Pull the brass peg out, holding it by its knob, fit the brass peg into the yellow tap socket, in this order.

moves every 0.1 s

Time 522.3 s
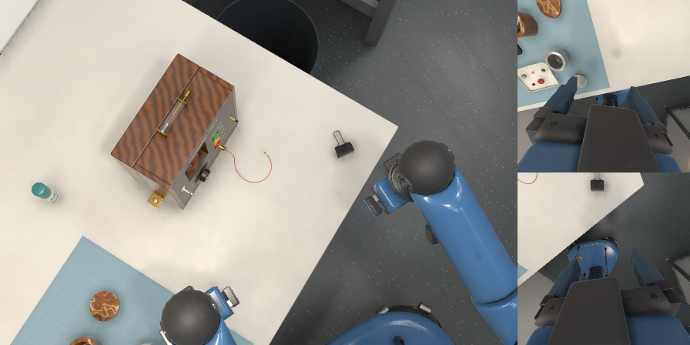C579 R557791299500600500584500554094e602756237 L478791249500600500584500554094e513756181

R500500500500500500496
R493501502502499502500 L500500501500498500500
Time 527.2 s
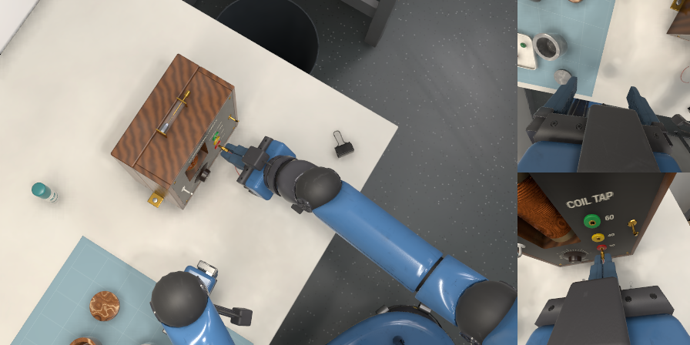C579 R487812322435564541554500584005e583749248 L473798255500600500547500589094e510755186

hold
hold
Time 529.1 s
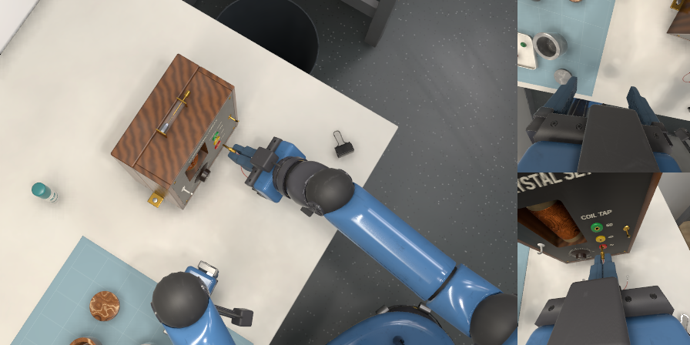C579 R490804320435564541554500584006e587752244 L473798255500600500547500589094e510755186

R495500503
R496500503
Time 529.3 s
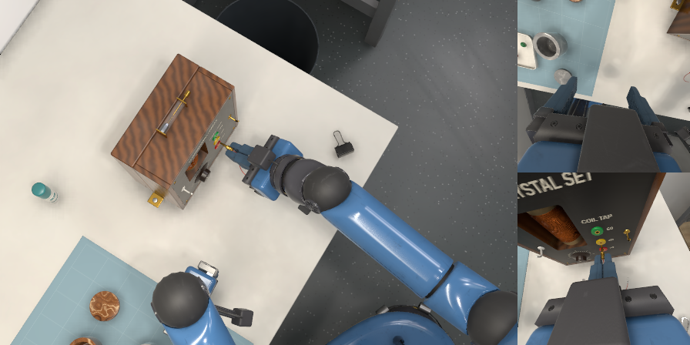C579 R489804321435564541554500584006e586751245 L473798255500600500547500589094e510755186

R496499503
R495499503
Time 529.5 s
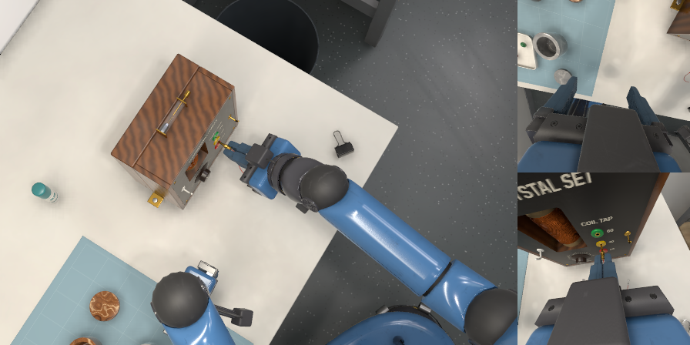C579 R488804322435564541554500584006e585751246 L473798255500600500547500589094e510755186

R495499503
R495499503
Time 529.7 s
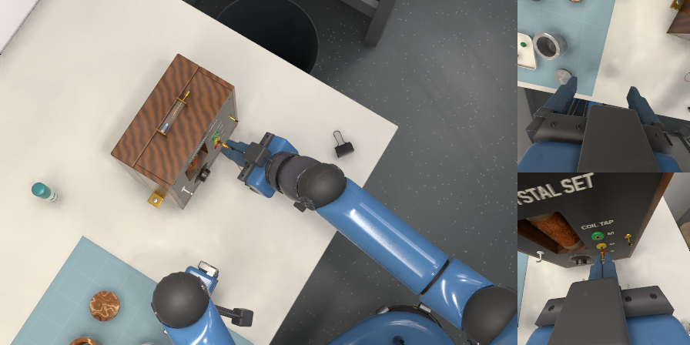C579 R487804322435564541554500584006e584750247 L474798255500600500547500589094e510755186

R494499504
R494499504
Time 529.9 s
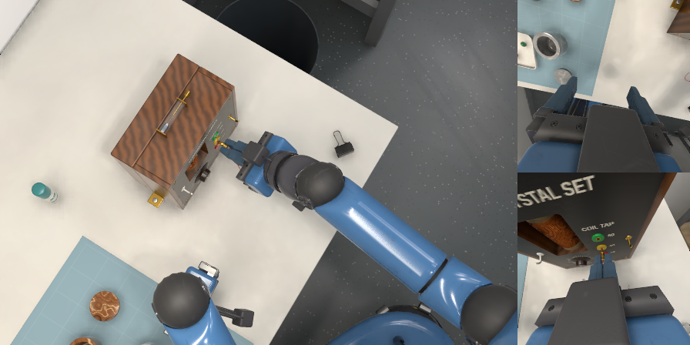C579 R486804322436565541554500584006e583750248 L474798255500600500547500589094e510755186

hold
R499500500500500500500
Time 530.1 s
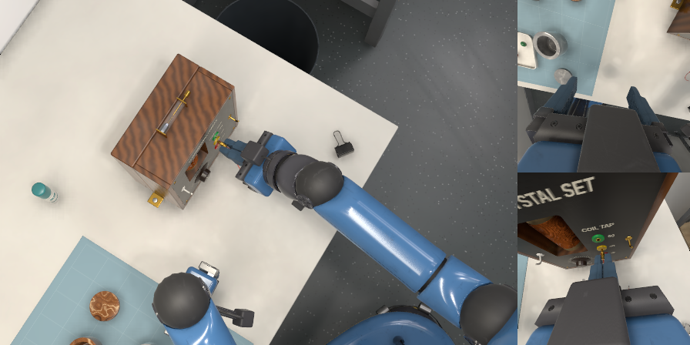C579 R486804323436565541554500584006e583749248 L474798255500600500547500589094e510755186

hold
hold
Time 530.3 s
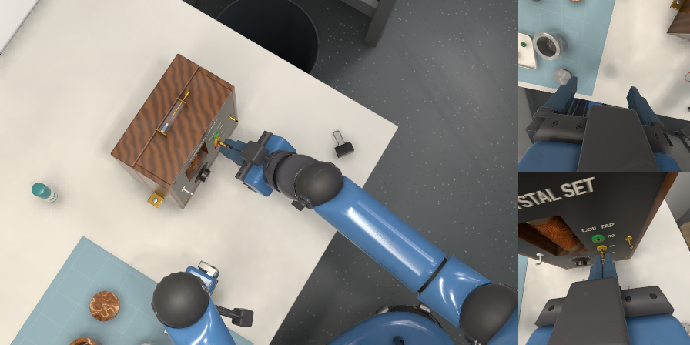C579 R486804323436565541554500584006e584750247 L473798255500600500547500589094e510755186

hold
R499500501
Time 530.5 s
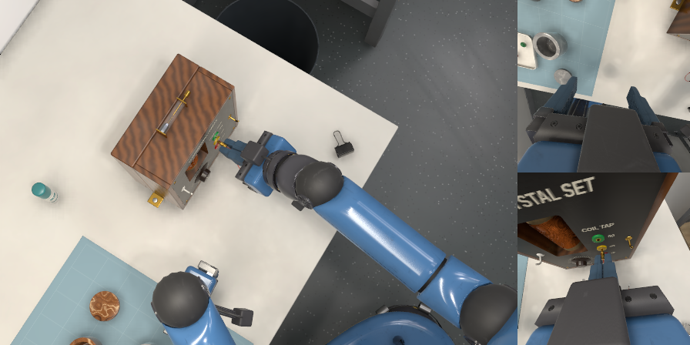C579 R486804323436565541554500584006e583750248 L474798255500600500547500589094e510755186

hold
hold
R497499501
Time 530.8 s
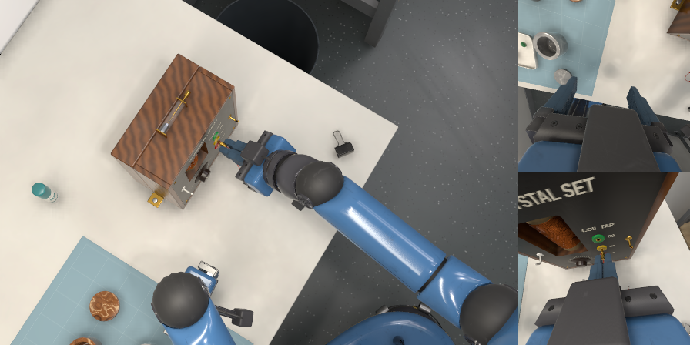C579 R486804323436565541553500585006e583750248 L474798255500600500546500589094e510755186

R495499503
R493498504
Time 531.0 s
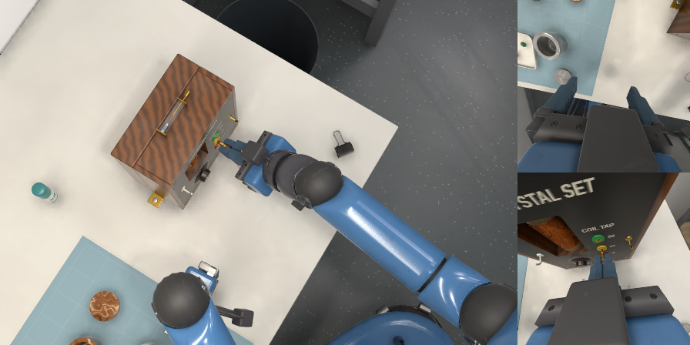C579 R486804323436565541554500584006e583749248 L474798255500600500547500589094e510755186

R492498505
R491498506501500501500
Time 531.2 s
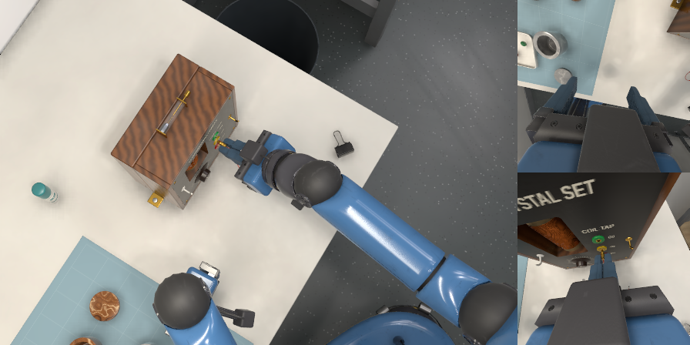C579 R486804323436565540554500584006e582749249 L474798255500600500547500589094e510755186

R491498506
hold
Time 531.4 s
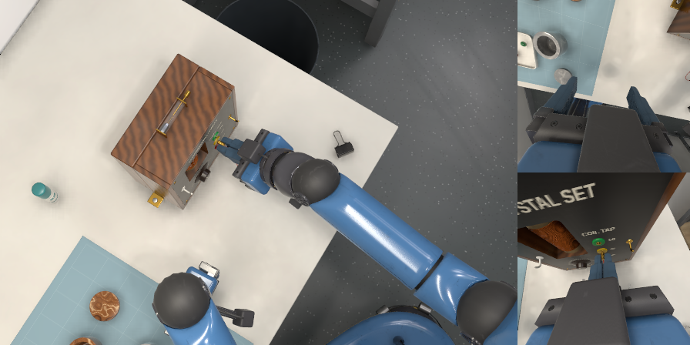C579 R485804323436565541553500584006e582749249 L474798255500600500547500589094e510755186

hold
R497498502
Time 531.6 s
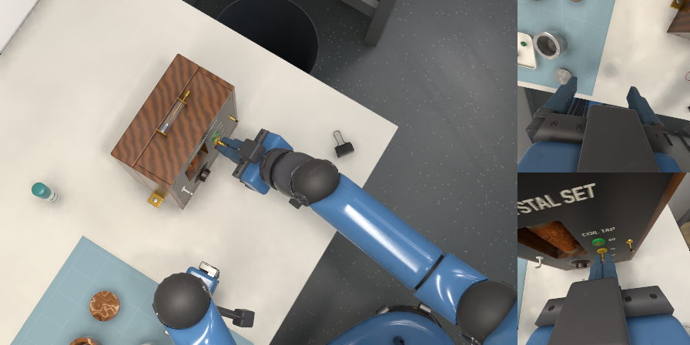C579 R485804323436565540553500585005e582748249 L474798255500600500547500589094e510755186

R500498500501500501513
hold
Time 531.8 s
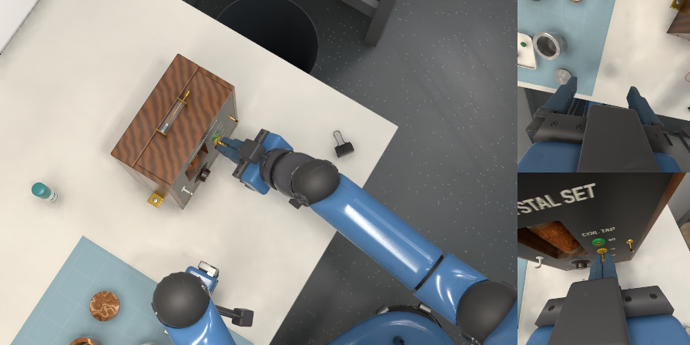C579 R485804323436565541553500585006e582749248 L473798255500600500546500589094e510755186

hold
hold
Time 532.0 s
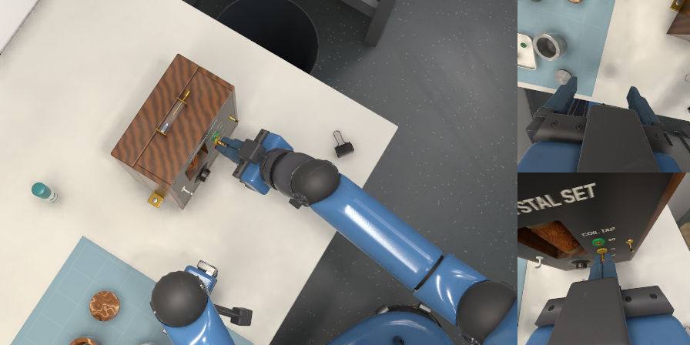C579 R485804323436565541553500585007e582749248 L473798255500600500546500589094e510755186

R500498500
hold
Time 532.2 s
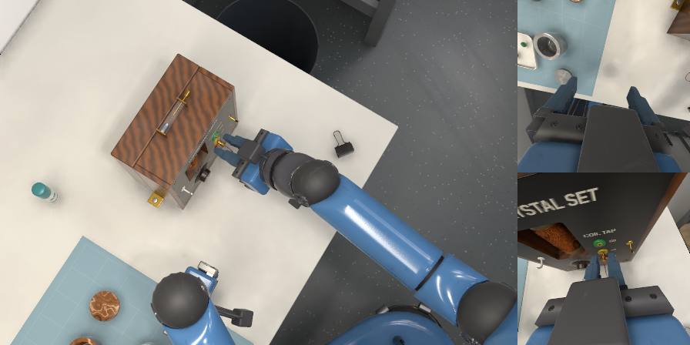C579 R485803323435564541553500585018e582749248 L473798255500600500546500589094e510755186

R501500499500500500515
R507500495
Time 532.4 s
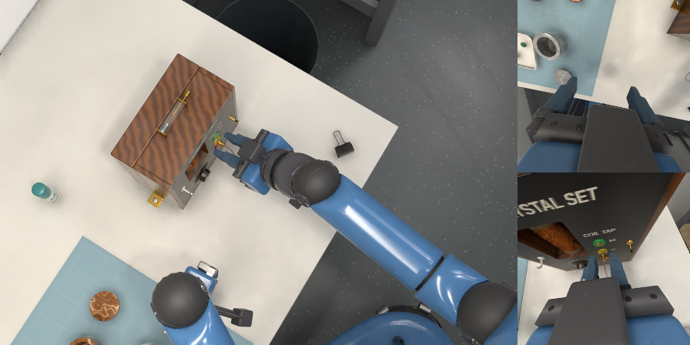C579 R485803323435564541553500585025e583749248 L473798255500600500546500589094e510755186

R515500491500500500515
R525496485
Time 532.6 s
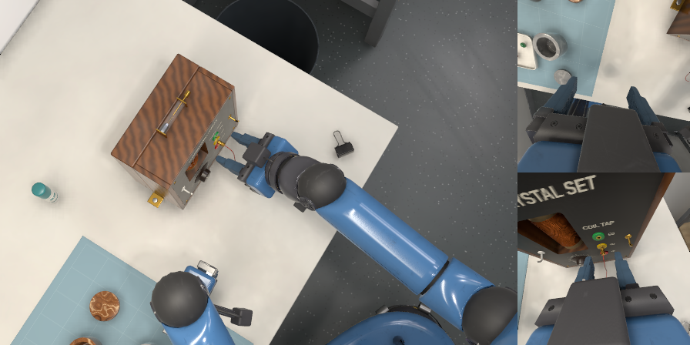C579 R488803321436565541553500585047e586751246 L473798255500600500547500589094e510755186

R531491480500500500510
R529488481
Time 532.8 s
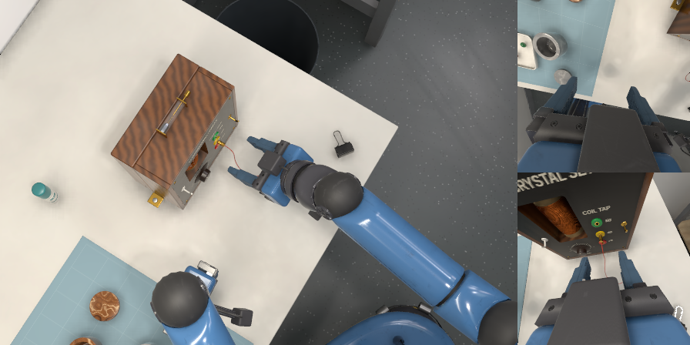C579 R493802318436565541553500585054e593754240 L473798255500600500547500589094e510755186

R522487486
R512492493
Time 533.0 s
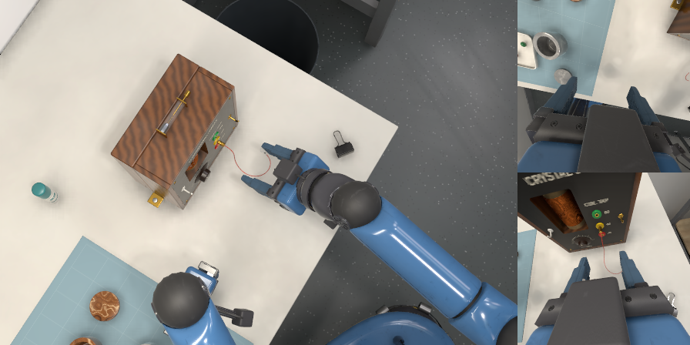C579 R501798313436564541553500585057e598756236 L474798255500600500547500589094e510755186

R503497498
hold
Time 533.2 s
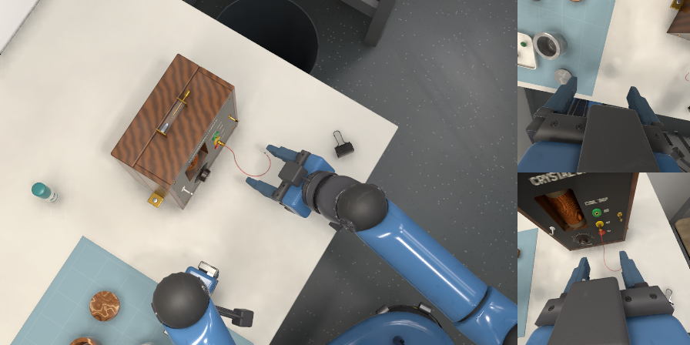C579 R502798313436565541553500585057e599756235 L474798255500600500546500589094e510755186

hold
R500500500
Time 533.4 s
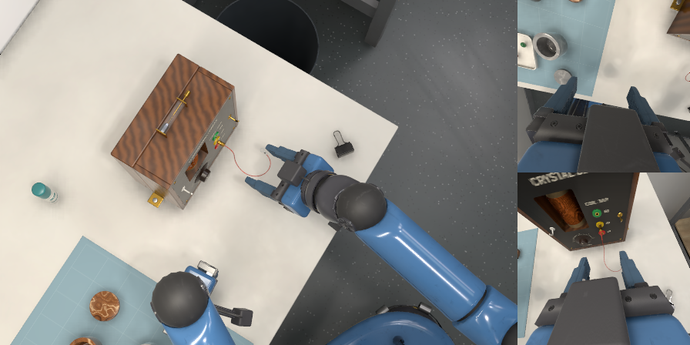C579 R501798313436565541553500585057e598756235 L473798255500600500546500589094e510755186

hold
hold
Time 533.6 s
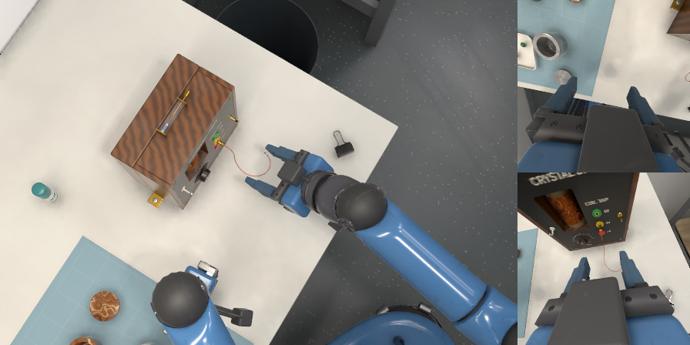C579 R501798313436565541553500585057e598756235 L473798255500600500547500589094e510755186

hold
hold
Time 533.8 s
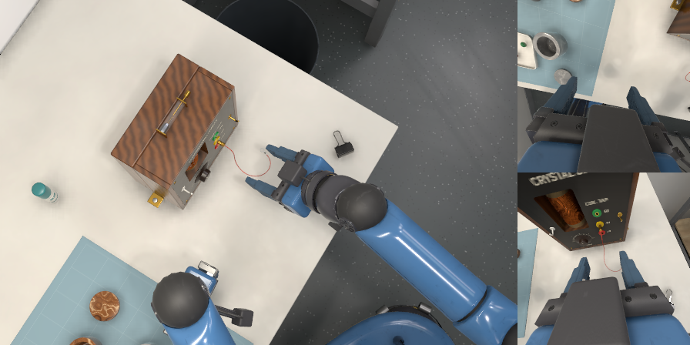C579 R501798313436565541553500585057e598756235 L473798255500600500547500589094e510755186

hold
hold
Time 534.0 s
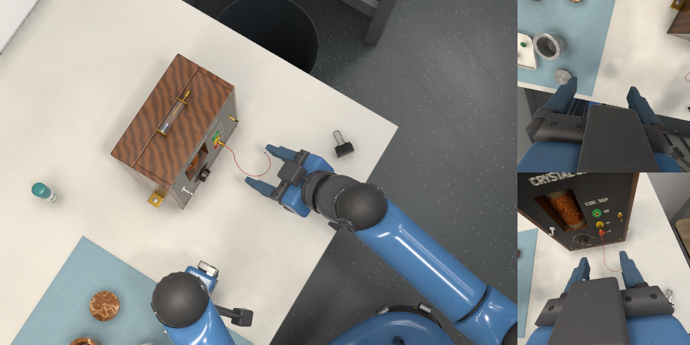C579 R501798313436565541553500585057e598756235 L473798255500600500547500589094e510755186

hold
hold
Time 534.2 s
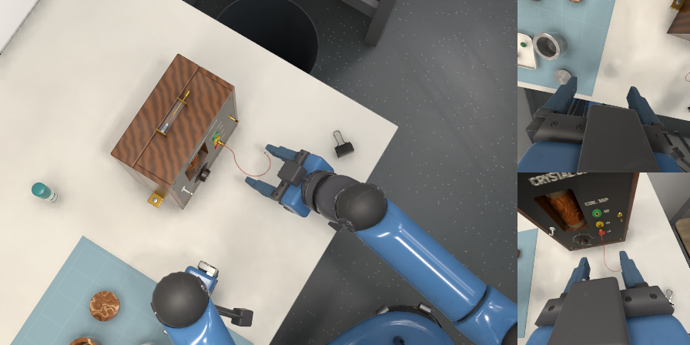C579 R501798313436565541553500585057e598756235 L473798255500600500547500589094e510755186

hold
hold
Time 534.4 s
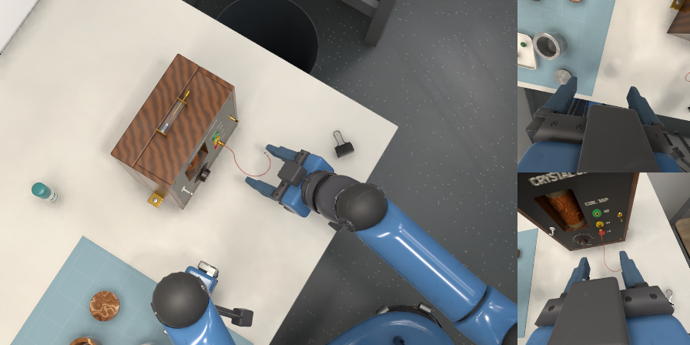C579 R501798313436565541553500585057e598756235 L473798255500600500547500589094e510755186

done
